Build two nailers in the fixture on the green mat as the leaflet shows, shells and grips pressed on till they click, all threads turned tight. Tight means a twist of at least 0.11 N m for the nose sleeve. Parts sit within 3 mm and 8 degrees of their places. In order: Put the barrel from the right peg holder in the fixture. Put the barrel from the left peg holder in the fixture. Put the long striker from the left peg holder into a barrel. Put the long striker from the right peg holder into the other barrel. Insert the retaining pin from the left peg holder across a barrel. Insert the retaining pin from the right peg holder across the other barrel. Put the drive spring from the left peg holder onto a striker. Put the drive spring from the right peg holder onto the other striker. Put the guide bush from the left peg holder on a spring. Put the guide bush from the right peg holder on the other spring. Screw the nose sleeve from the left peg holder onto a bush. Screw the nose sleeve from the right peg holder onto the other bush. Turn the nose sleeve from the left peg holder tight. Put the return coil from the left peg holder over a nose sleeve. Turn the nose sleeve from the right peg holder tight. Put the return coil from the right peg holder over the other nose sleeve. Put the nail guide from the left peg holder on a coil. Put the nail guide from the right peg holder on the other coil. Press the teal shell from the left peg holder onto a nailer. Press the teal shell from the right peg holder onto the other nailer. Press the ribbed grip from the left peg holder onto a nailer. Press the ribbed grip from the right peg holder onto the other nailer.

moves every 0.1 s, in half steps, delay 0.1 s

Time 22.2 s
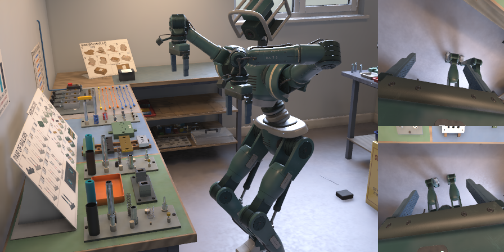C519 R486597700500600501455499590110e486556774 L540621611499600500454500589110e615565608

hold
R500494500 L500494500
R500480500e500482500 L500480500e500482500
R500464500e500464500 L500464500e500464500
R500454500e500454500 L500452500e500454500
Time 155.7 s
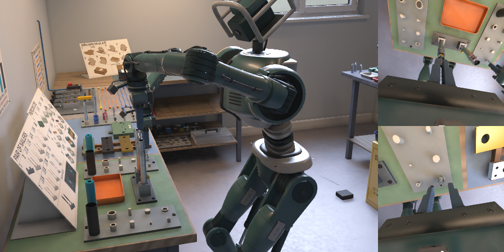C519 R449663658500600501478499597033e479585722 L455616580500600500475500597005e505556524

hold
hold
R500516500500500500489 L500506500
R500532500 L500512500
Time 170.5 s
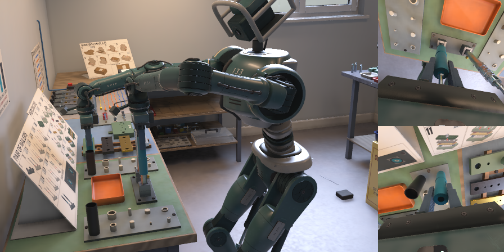C519 R394654645501600501478499597027e462590675 L455634580500600500475500597027e502563523

L500494500
hold
hold
hold
L500502500
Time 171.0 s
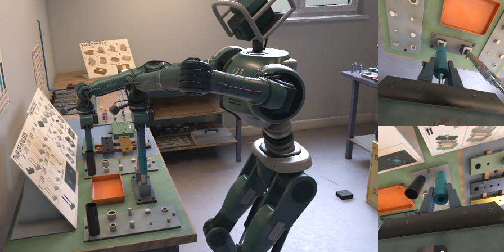C519 R394654644500600501478499597027e462590675 L455633580500600500475500597027e502563523

L500506500
hold
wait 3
L501502499
hold
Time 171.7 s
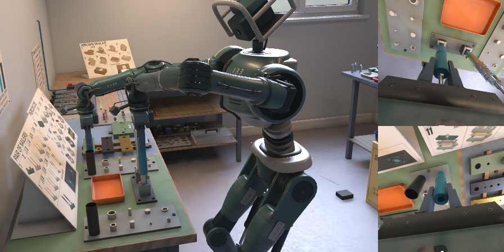C519 R394654644500600501478499597027e462590675 L455634580500600500475500597027e502563523

hold
R500482500 L500504500499500499519
R500462500 L500498500
R501440499 L501472499
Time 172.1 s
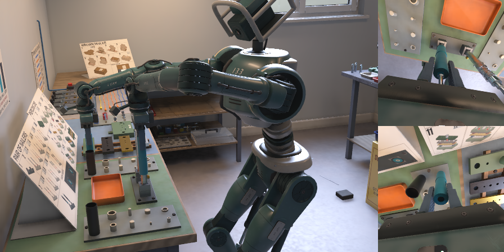C519 R394652644500600501477499597027e462589676 L455634580500600500475500597034e502563523

R507426495 L500440497
R522412485 L494416492e517462499
R537406474 L488404481e520460499
R551410465e511442529 L477412460e521470492
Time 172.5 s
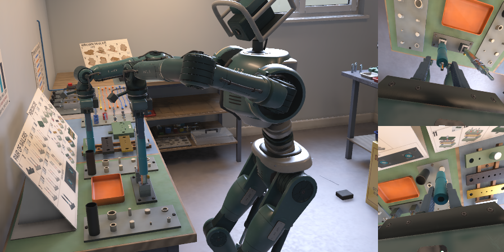C519 R398635642500600501477499597027e462581679 L455620578500600500475500597046e504559523

R563420458e512446525 L466434439e518484487
R567424453 L456472421e511502483
R567424453 L452508413500500500500e503522479
R567424453 L452536413e499530480
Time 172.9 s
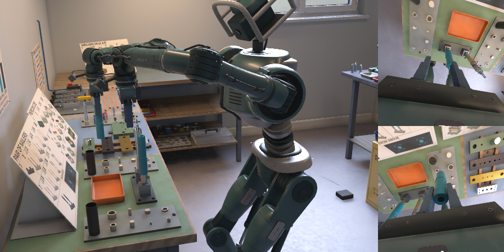C519 R409619635500600502477498597027e465570684 L448609567500600500475500597046e507555521

R567426453499500499500 L454548417
R567424453 L454556420
R567424453 L456560421
R565426453 L457558423
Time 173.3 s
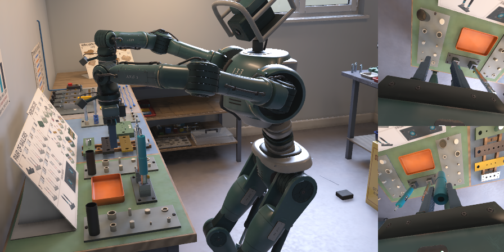C519 R426601624499600501477499597027e467561684 L437620546500600500475500597046e506563517

R567426453 L457558423
R572430452 L456562424
R572446452e517462472 L459566430
R560494458e509480484 L467574445
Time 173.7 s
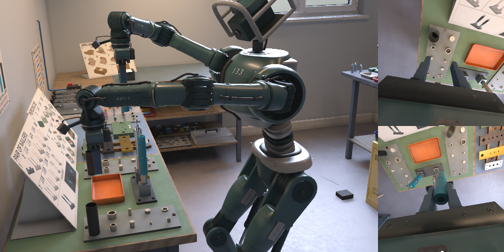C519 R441585613500600501477499597027e471552679 L428633529500600500475500597046e502573518

R545540468 L479578461
R525564482 L486576479
R508560494 L491564492501500501500
R503536500 L496536499
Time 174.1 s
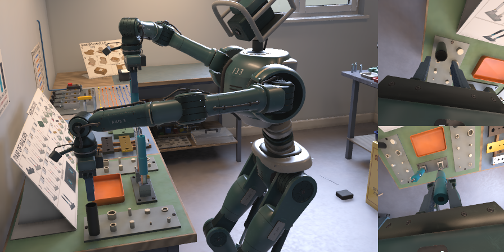C519 R449593607500600502477498597027e471552677 L424649521500600500475500597046e498584522

R500512500 L500510500
hold
hold
hold
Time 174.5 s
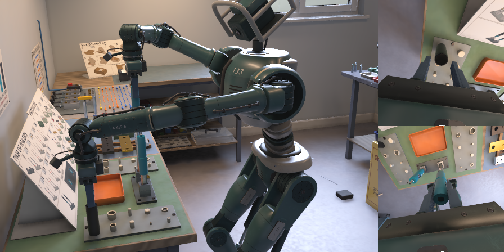C519 R449596607500600501477499597027e470554678 L424652521500600501475499597046e498587523

hold
L499498501
hold
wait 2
R500506500 L500518500e497502503
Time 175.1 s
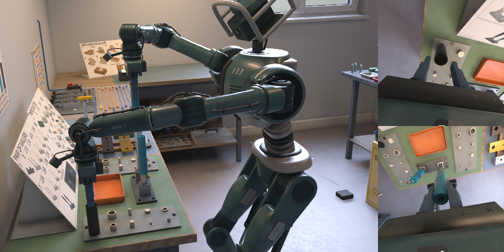C519 R449596607500600501477499597027e470554678 L423652521500600501475499597046e498587523

R501514501 L500536500
R500520500 L500550500
R500520500 L500552500
R500520500 L500544500
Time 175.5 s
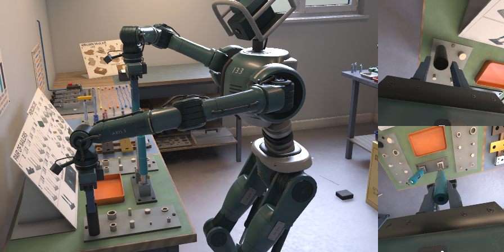C519 R449599607500600501477499597027e469555678 L423658521500600501475499597046e497589524

R500520500497500500500 L501530501
R500522500 L500516500
R500520500500500500500
R500512500 L500500500
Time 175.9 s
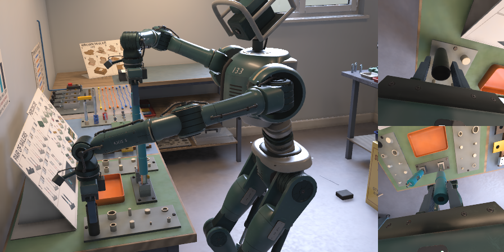C519 R449603607500600500477500597027e468557680 L424665521500600501475499597046e496594526

hold
hold
hold
R500506500 L500500500500500500460
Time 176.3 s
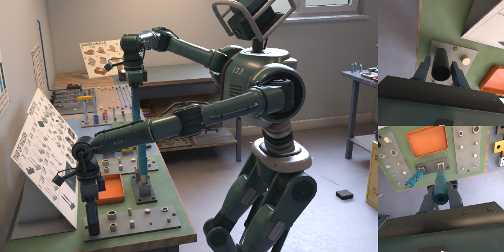C519 R449605607500600501477499597027e468557679 L423666521500600500475499597046e497594526

R500514500 L500500500500500500460
R499524501 L500500500500500500460
R499532501
R500538500
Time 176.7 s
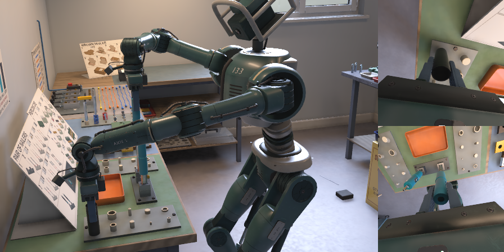C519 R449609608500600501477499597027e467559680 L423666521500600500475499597033e497594526

R501538499
R500532500
R500528500
R500522500
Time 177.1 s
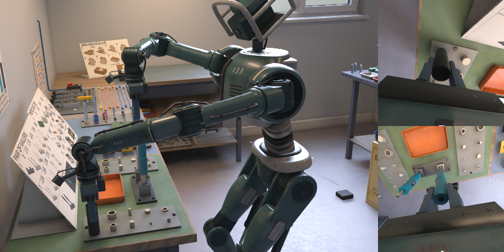C519 R449617608500600501478499597027e466562680 L423666521500600500475499597033e497594526

R500516500
R500514500
R500514500e501500499
R500514500
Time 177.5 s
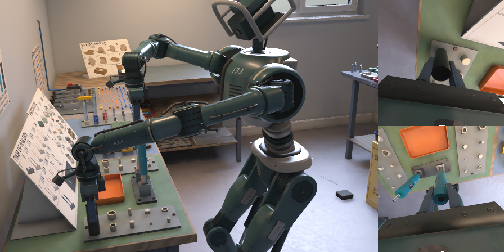C519 R449620608500600501478499597027e465564680 L423666521500600500475499597033e497594526

R500512500
R500508500
hold
hold
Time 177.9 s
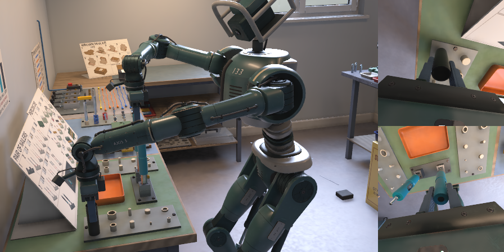C519 R449623607500600501478499597027e466565680 L423666521500600500475499597033e497594525

hold
R500506500
R501512499
R501518499
R500520500
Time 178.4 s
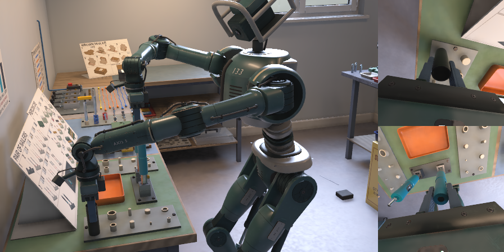C519 R449624607500600501478499597027e465565680 L423666521500600500475500597033e497594525

R500518500
R500514500
R500512500
R500512500
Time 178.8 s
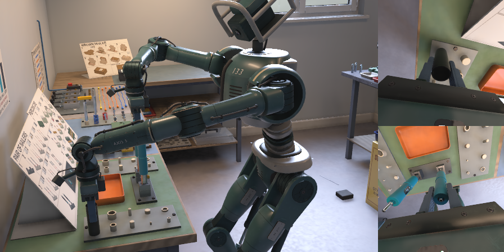C519 R449628607499600501478499597027e465567680 L423666521500600500475500597033e497594525

R500512500
R500512500
R499510499
R499510499
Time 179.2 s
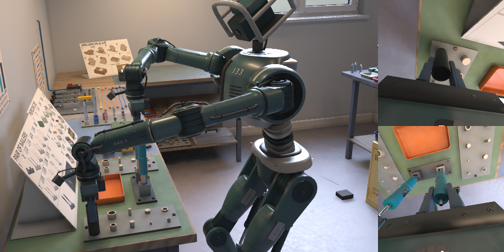C519 R449631607500600501478499597027e464569680 L423666521500600500475500597033e497594525

R500506500
hold
hold
hold
R500506500
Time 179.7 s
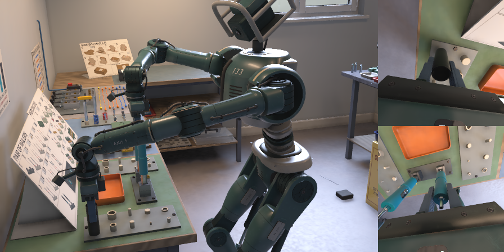C519 R449632607499600501478499597027e464569680 L423666521500600500475499597033e497594526

R500512500
R500516500
R500514500
R500520500
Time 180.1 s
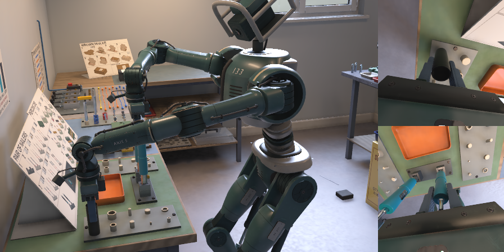C519 R449633607499600501478499597027e464570680 L424665521500600500475499597033e497594526

R500526500
R500530500
R500534503
R500536503
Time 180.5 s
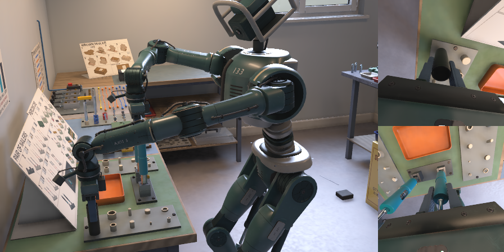C519 R449633607499600500478499597027e464570680 L424665521499600500475499597033e497594526

hold
hold
R500524503
R500514503
R499504501
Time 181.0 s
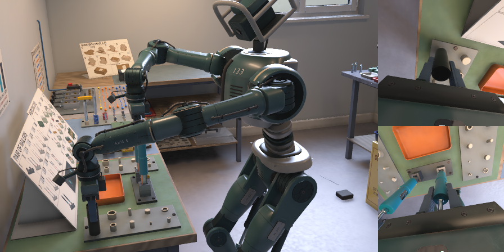C519 R449633607499600501478499597027e464570680 L424665521499600500475499597033e497594526

R500494500
R500492500
hold
hold
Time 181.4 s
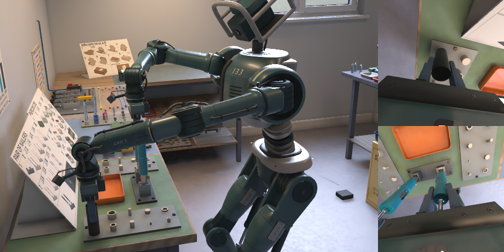C519 R449633607500600501478499597027e464570680 L423666521500600500475500597033e497594525

hold
hold
R500502500
R500506500
hold
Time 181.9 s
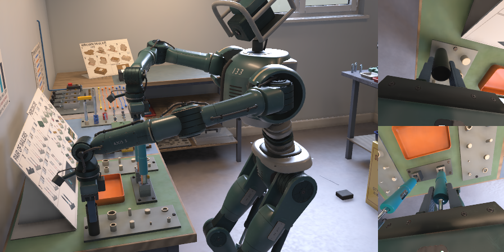C519 R449633607499600501478499597027e464570680 L423666521500600500475499597033e497594525

hold
R501500501500500500519 L500482500
R501496501 L500464500
R499468501 L501444501e504460487
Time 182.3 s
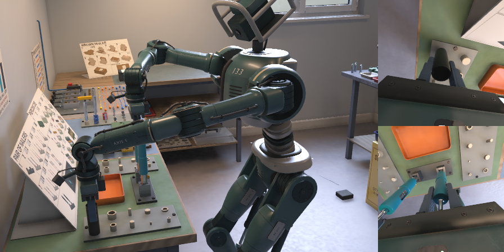C519 R449633607499600501478499597028e464570680 L423664521500600500475499597033e497593525

R494438503 L505434507
R479416508e511458502 L511420521
R461414516 L520414537
R432446527 L529418551
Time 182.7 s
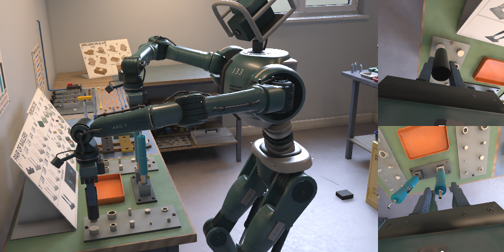C519 R447622608499600501478499597046e466565681 L425650524499600500475499597033e499584521

R411492535 L535428562
R404530539 L537432566
R405550538 L538434571e515452495
R410558536501500501500 L540434572e511452502
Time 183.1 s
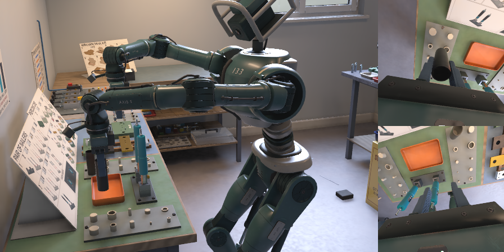C519 R430617615500600500477500597046e465566681 L432634536499600500475500597033e504572516

R411562535 L540434572e510456507
R411564535 L538434571e507460510
R414568532501500501500 L540434572e506460514
R430576526 L538434571
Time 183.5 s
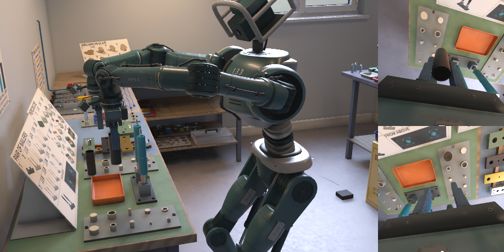C519 R411630623501600501478500597046e463575676 L440619552500600500475499597033e507562517

R450584519 L538436571
R471582511 L538436571
R486570506 L540440569499500499500
R494540500 L538468568
